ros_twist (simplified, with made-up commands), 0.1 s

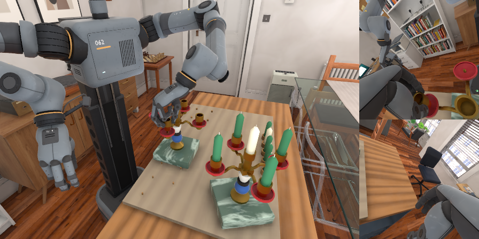R 418 -366 180, 0 1 -100, 88 -47 -1, 49, tips 16 14 123, 27 80 125, 6 80 124, -13 40 67. L 476 -70 227, 1 0 -100, 50 87 1, 20, tips 17 -27 123, 25 -65 124, 6 -63 124, -14 -43 56. Base. Camera 869 -441 567, -57 63 -53, 75 67 -1

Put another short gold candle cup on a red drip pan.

right_twist: {linear: {x: 0.000, y: 0.000, z: 0.000}, angular: {x: 0.00, y: 0.00, z: 0.00}}
right_gripper: {position: 0.049}
right_thumb: {thumb_x: 0.000, thumb_y: 0.000, thumb_z: 0.000}
right_index: {index_x: 0.000, index_y: 0.000, index_z: 0.000}
right_middle: {middle_x: 0.000, middle_y: 0.000, middle_z: 0.000}
right_ring: {ring_x: 0.000, ring_y: 0.000, ring_z: 0.000}
left_twist: {linear: {x: -0.002, y: -0.009, z: -0.019}, angular: {x: 0.00, y: 0.00, z: 0.00}}
left_gripper: {position: 0.006}
left_thumb: {thumb_x: 0.000, thumb_y: 0.000, thumb_z: 0.000}
left_index: {index_x: 0.000, index_y: 0.000, index_z: 0.000}
left_middle: {middle_x: 0.000, middle_y: 0.000, middle_z: 0.000}
left_ring: {ring_x: 0.000, ring_y: 0.000, ring_z: 0.000}
cmd_vel: {linear: {x: 0.000, y: 0.000}, angular: {z: 0.00}}
